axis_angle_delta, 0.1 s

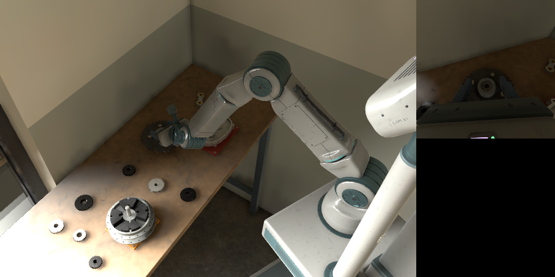R 651 301 73, 83 10 -56, 13 -99 1, 62. Camera -252 662 1150, 55 -34 -76, -52 -85 0

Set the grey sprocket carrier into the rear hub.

position: 0.5 0.0 -1.5; rotation: 0.74 -0.67 0.02 0.3
